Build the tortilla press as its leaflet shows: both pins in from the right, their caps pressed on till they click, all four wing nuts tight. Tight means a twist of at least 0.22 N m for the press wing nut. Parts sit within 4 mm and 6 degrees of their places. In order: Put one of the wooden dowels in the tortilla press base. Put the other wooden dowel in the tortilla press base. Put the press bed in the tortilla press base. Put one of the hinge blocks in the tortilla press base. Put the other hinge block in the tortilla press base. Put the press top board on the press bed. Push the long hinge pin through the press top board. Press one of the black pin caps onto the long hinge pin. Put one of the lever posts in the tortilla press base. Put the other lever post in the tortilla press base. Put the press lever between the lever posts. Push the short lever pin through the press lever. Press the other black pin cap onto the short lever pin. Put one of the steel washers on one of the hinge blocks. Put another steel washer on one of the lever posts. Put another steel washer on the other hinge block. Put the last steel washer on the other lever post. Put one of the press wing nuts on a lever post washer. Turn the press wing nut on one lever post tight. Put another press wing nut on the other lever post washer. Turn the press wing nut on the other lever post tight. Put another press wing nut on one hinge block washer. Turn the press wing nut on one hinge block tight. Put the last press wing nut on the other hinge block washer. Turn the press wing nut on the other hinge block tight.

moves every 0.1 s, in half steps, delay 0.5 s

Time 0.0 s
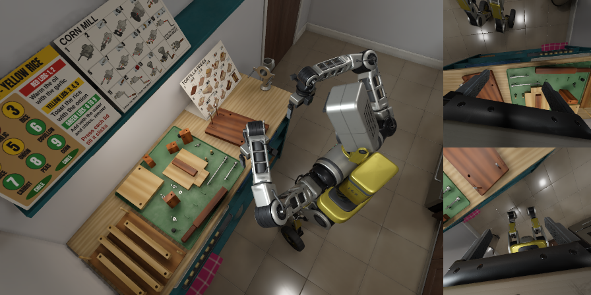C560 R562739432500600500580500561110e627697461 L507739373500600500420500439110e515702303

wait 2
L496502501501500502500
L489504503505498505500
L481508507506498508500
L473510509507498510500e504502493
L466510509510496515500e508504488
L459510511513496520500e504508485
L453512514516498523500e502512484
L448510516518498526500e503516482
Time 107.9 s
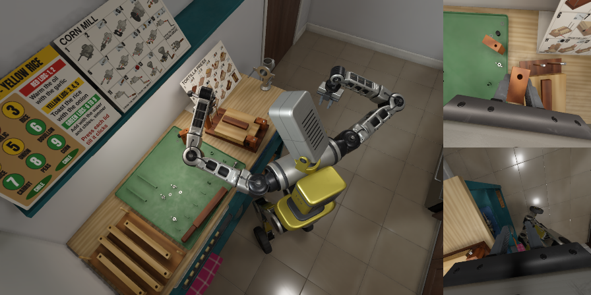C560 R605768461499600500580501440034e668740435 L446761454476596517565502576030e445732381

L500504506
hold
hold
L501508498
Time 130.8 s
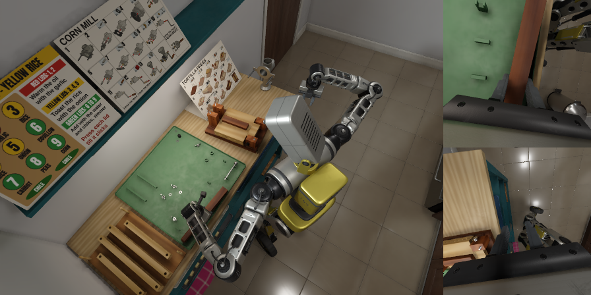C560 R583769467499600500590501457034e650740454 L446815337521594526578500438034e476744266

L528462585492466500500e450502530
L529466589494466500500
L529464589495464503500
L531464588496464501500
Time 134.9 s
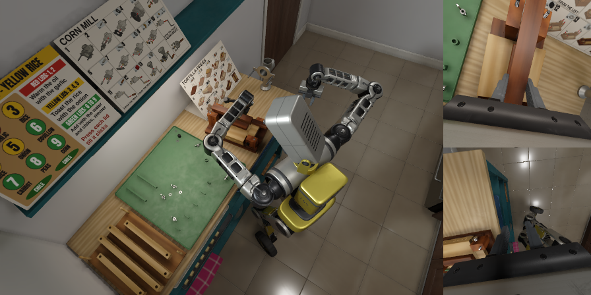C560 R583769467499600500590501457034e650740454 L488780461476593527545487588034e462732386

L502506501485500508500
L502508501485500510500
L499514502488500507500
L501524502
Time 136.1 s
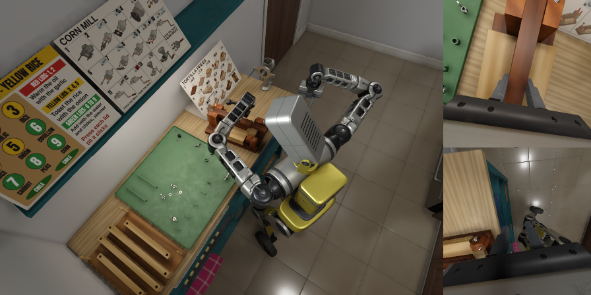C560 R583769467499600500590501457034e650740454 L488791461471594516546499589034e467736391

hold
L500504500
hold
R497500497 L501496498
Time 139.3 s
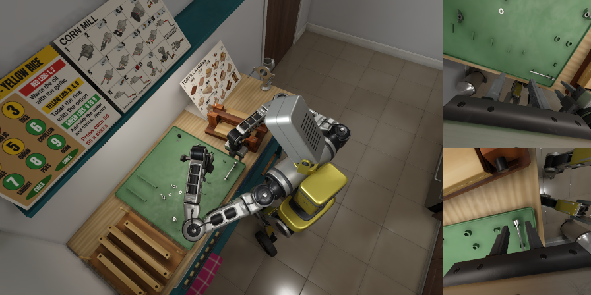C560 R486804404501600500583499445034e543745446 L451769368500600500546500589048e444739300

R499504502500502500500
R499520502
R499536502502502499500
R499536502
R500524500
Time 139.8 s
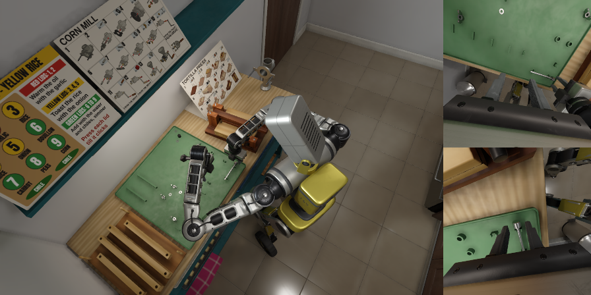C560 R485808404500600500583500445034e543747446 L451769368500600500546500589048e444739300

R502512501
R500504500
hold
R500500500500500500466
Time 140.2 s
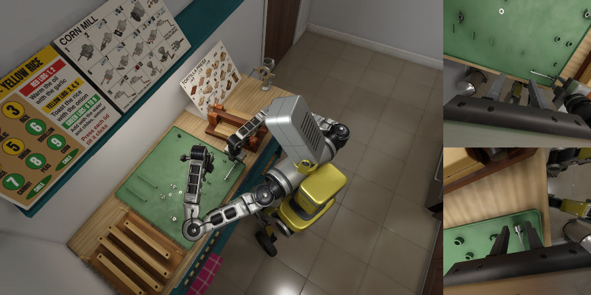C560 R485814404501600501583500444034e543750445 L451769368500600500546500589048e444739301

hold
hold
hold
R499494502 L496502505
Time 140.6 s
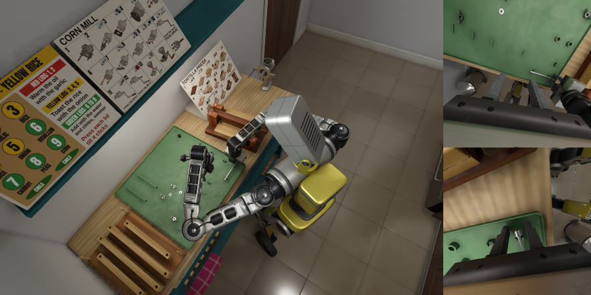C560 R485816404501600501583500444034e543751445 L451769368500600500546500589048e444739301

R499466502 L484512527505500505500
R500434500 L468522553509502511500
R500412500 L455532572511504513500
R499398502 L447536585512506518500
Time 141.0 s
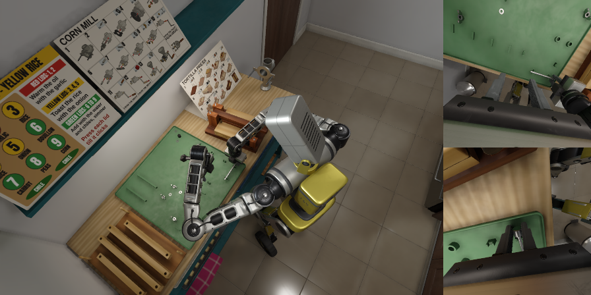C560 R485816404501600501583500444019e543751445 L451769368500600500546500589048e444739301

R500394506 L444538588513506520500e484498549
R500396515500500500500 L446538589515504519500e487498546
R497408539503500505500 L445538591515504519500e488502551
R495424567505498512500 L443536590513506520482
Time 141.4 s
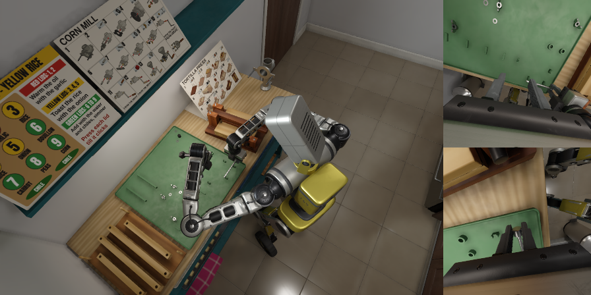C560 R485803405500600501582500443019e543744446 L445773378494600505547498588048e442739306

R495450590508498517500 L443536590513504520500
R494474602511498520500 L445536591515504521500
R492488608512496522500 L445536591515506521500
R493496612513496520500 L443536590513504520500
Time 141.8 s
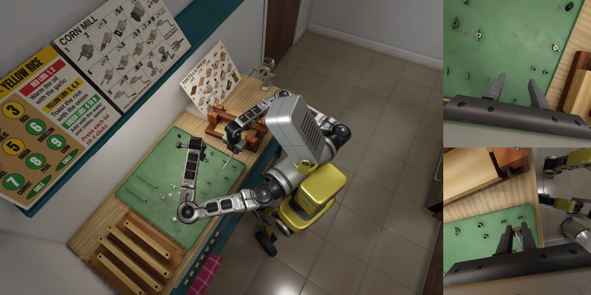C560 R485781409499600502583502444019e546732447 L432782398480597516551497586048e438739318

R496500611511496520500 L444536588513504520500e502514565
R494500610511496520500 L446536589512504522500e504514566
R494498610511498520500 L446534589514504523500
R494496610511498520500 L443536590513504520500
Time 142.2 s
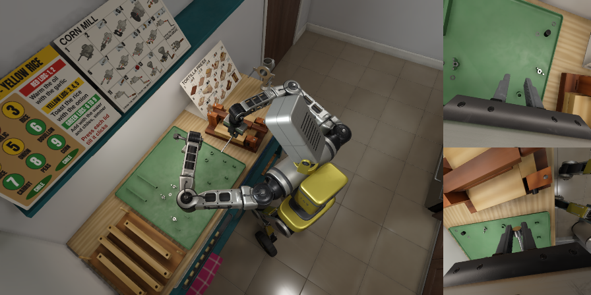C560 R484773428486599508582516446019e554729454 L422789415469592524554496584030e437741328

R494496610511498520500 L444534588513504520500
R496498609512498518500 L449534583513504520500
R496498609514496518500 L462538560510504515500
R494496609513496520500 L478538535506502510500
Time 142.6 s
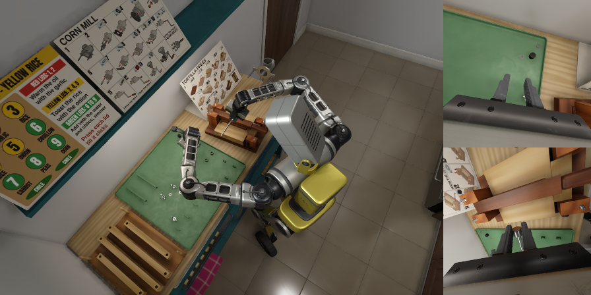C560 R482773456469594517580535451019e568732464 L408798437455582534558498582030e438746347

R494496609513498520500 L489524516
R494500609513498520500
R495516605512498522500
R496534596512498522500
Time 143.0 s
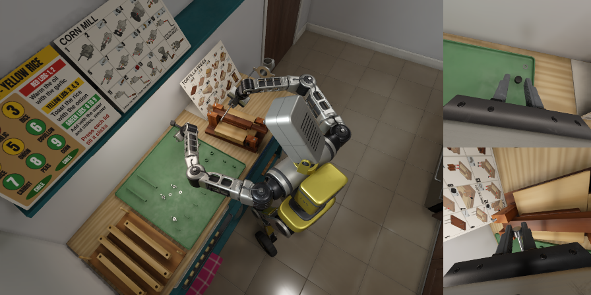C560 R481773480456586524575550457019e577736469 L398806455446573542561499580030e444753362

R496560572508498515500
R498576545
R498576520502500501500
R498564506
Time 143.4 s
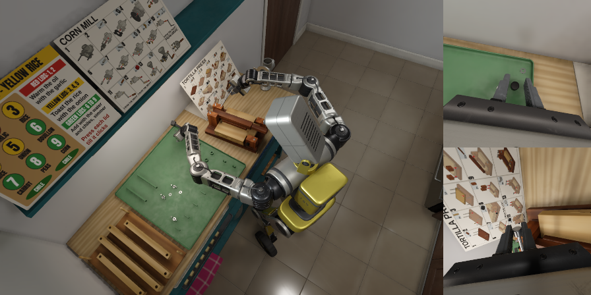C560 R480774504443576531567565464019e581742470 L396809457444571543561500579030e445755365

R498536499
R499510498
hold
hold
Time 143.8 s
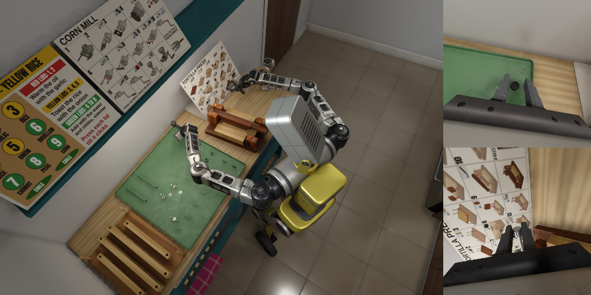C560 R480789516438571533563570467019e581751470 L396809457444571543561500580030e445755365

L500518500
L500534500501500502500
L499534502
L499522502500500500500
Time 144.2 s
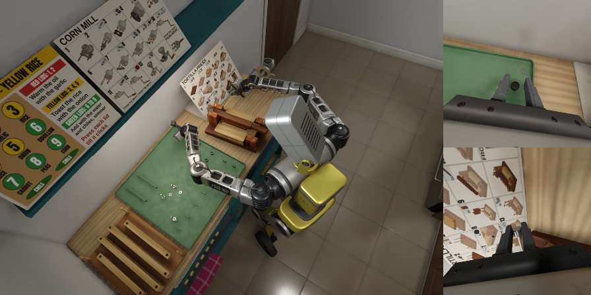C560 R480793516438571533563571467019e580753470 L396809457444571543561500580030e445755365

L502512501
hold
R500500500 L500500500
L500500500500500500470
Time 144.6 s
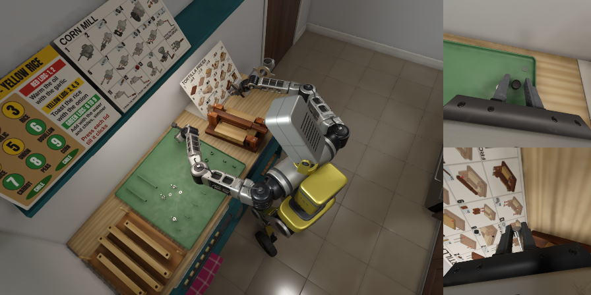C560 R480793516438571533563570467019e580753470 L396815457443570543561500580030e446758366

L500500500
hold
hold
L500496500
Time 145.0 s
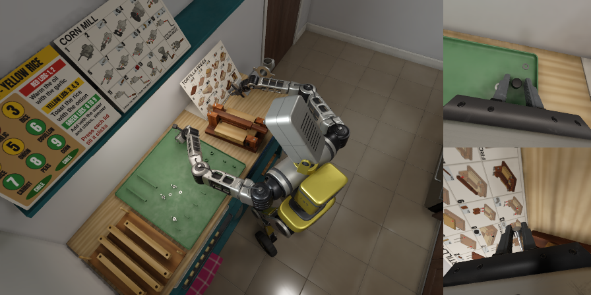C560 R480793516438571533563571467019e580753470 L396816457444571543561500580030e447759366

L504478499502498499500
L510462501506496493500
L518468501513492485500
L527484501519486478500
L530490502522484475500e491492479
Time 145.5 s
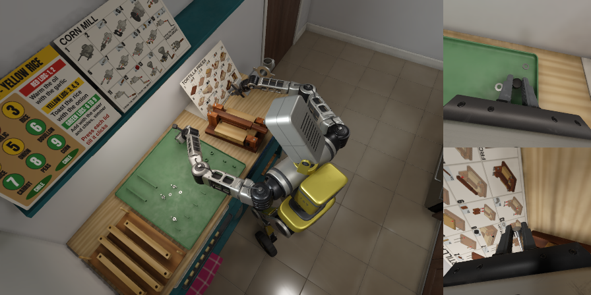C560 R480793516438571533563571467019e580753470 L396816457444571543561500580018e447759366

L531492500522484475500
L533490501520486474500
L532492503518486472500
L532490503518484472500
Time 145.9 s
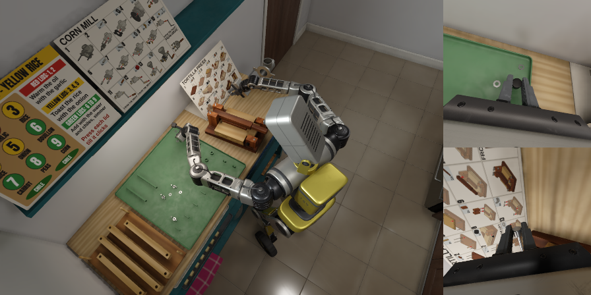C560 R480793516438571533563571467019e580753470 L400810457448572546554486583018e444756363

L533492501516484471500
L533490501516484471500
L530490502516484471500
L532490503514484473500
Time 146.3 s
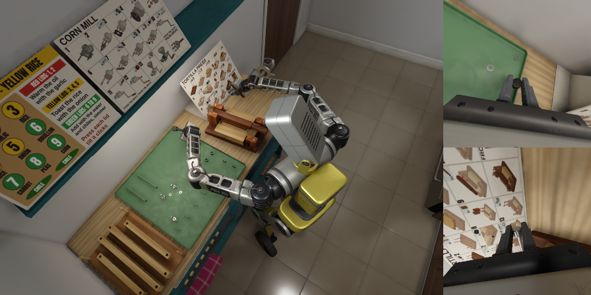C560 R480794516438571533563571467019e580753470 L408808457457574552539463584018e443756358

L533490501514484471500
L533490501514484471500
L533490501513484470500
L533490501511486470500
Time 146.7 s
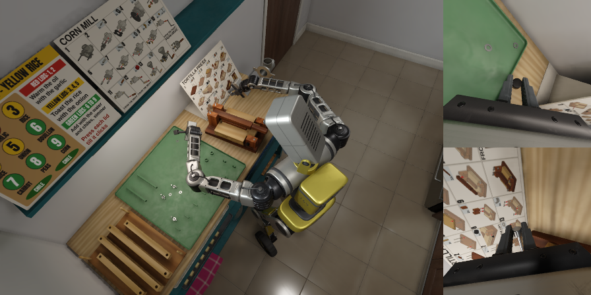C560 R480793516438571533563571467019e580753470 L415806458467575557518446582018e442757355

L533490501511486470500
L533490501511484470500
L532490503509484469500
L532490503507484467500
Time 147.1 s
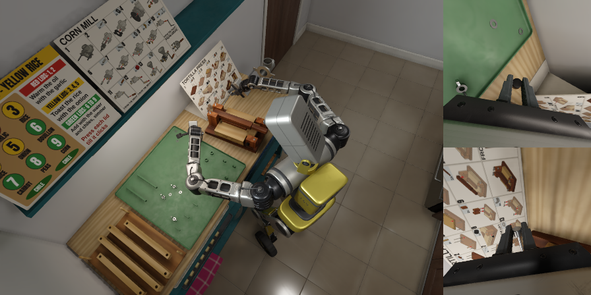C560 R480793516438571533563571467019e580753470 L422803458476575561495436577018e441759352

L533490501507484467500
L531488500507484469500e498500491
L533490501507486469500e498500491
L533488501505486468500
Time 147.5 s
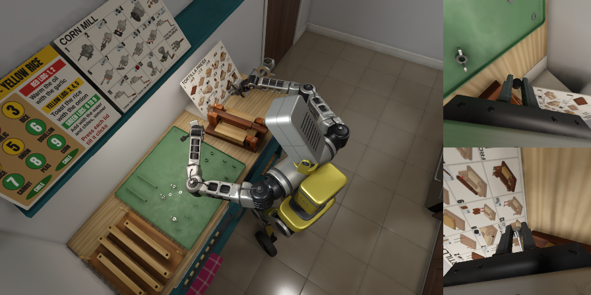C560 R480793516438571533563571467019e580753470 L429801458485575565473434570018e441760351

L533490501503486468500
L533488501503486468500
L533490501503484468500
L533490501501484467500
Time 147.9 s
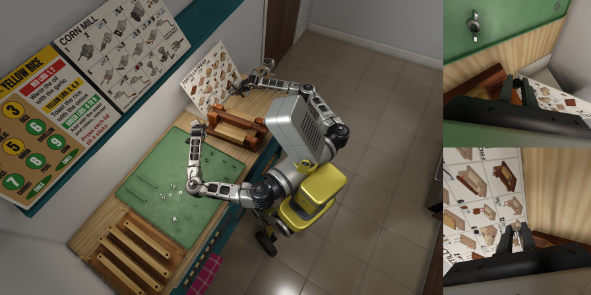C560 R480793516438571533563571467019e580753470 L437799459497573568447441561018e441761349

L531490500501486467500
L527490499501490473500
L521492500500492479500
L510496501499496487500
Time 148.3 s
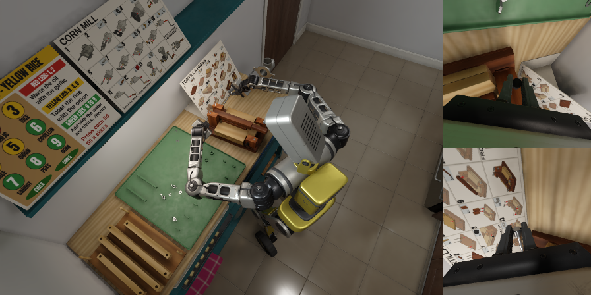C560 R480793516438571533563571467019e580753470 L443796459506572570429454553018e441762349

L504500501
hold
hold
R496498493
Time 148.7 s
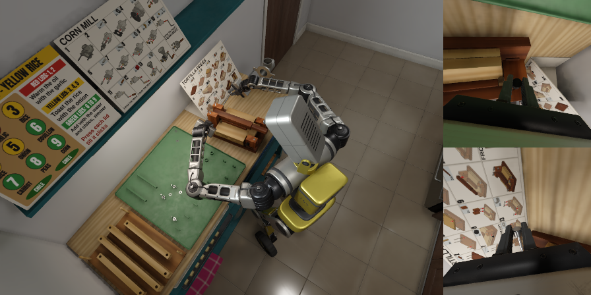C560 R480793516438571533563571467019e580753470 L450794459515569571416471546018e441764348

R492498485499502502500
R489500480
R490500478
R485500471
R483500466
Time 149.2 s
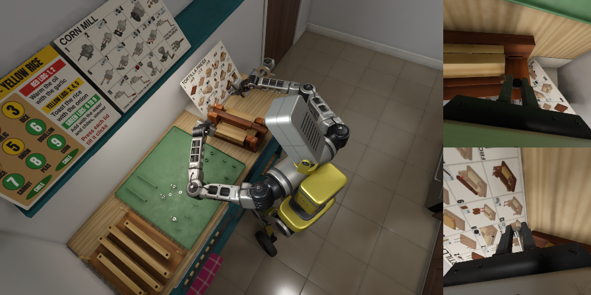C560 R480793516438571533563571467019e580753470 L451794459517568571414475545018e441764348

R483500466
R484498468
R483498466
R481500464
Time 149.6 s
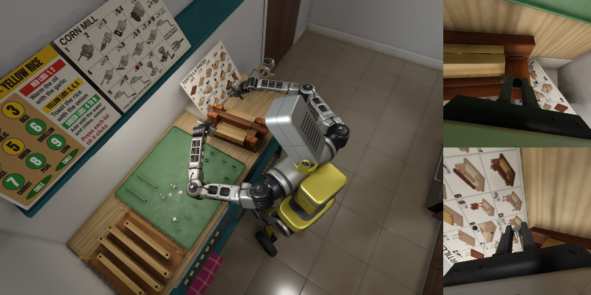C560 R477793511438570534562571467019e580753470 L451794459517568571414474545018e441764348

R483500466
R485500471
R483500466
R480500459
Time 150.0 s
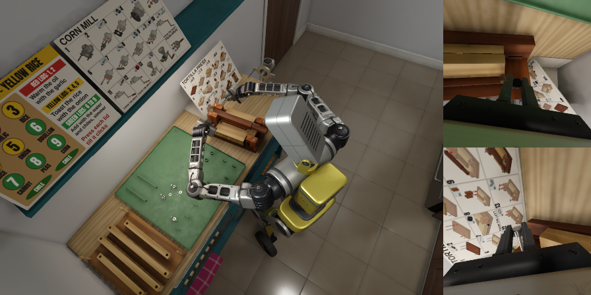C560 R473793504438570534562571467019e578752469 L451794459517568571414474545018e441764348

R483498464
R488498476
R494500490
hold
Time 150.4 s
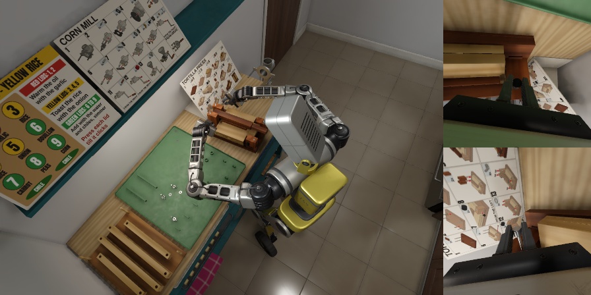C560 R470793497438570534562571467019e575752468 L451794459517568571414474545018e441764348

hold
L506498508
L512498518
R500500500 L513500520
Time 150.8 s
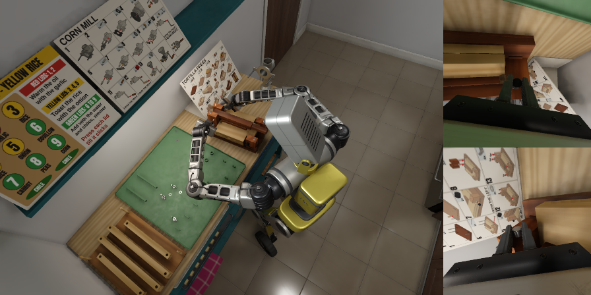C560 R466793490438570534562571467019e573752467 L451794459517568571414474545018e441764348

R499500498 L511500520
R496500493 L510500517
R494500490 L507500512
R490498483 L509498513502500501500
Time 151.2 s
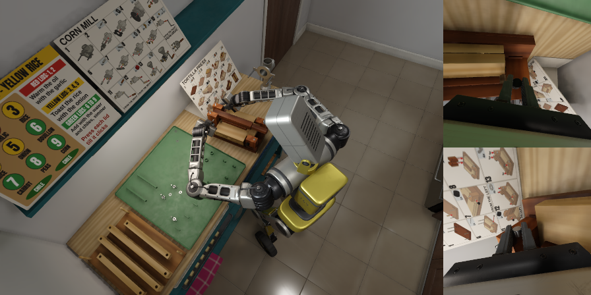C560 R466793490438570534562571467019e572752467 L451794460517568571414474545018e442764350

R487498480 L510498515
R488498478
hold
R490498483 L509498507
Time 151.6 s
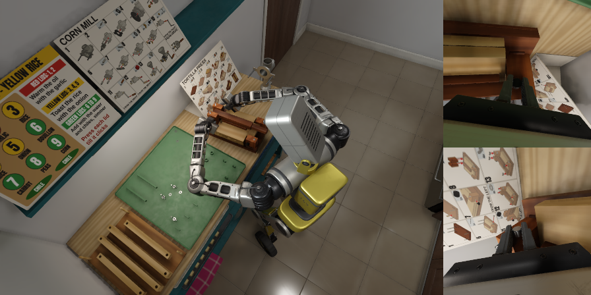C560 R466794490438571535562571466019e572752467 L453794464516569571414474545018e443764353

R494498490 L504498499
R497498495 L501498496
R501498502 L498500493
R503500505
